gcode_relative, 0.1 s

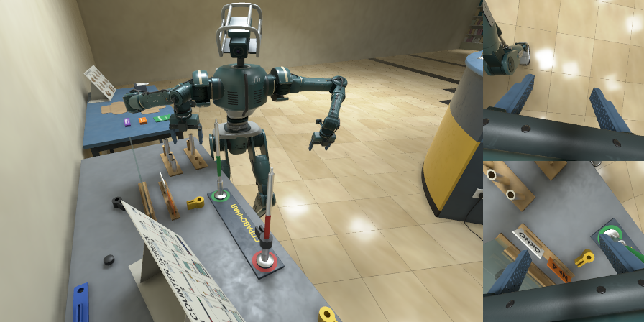R 344 -304 251, -15 3 -99, 26 96 -1, 100. L 230 401 70, -44 7 -90, 17 99 0, 82. Base. Camera 1309 -287 721, -83 19 -52, 22 98 0

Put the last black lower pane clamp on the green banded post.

T1 G91 G1 X12.2 Y-17.9 Z8.3 A-0.2 B-2.0 C2.2 S100.1
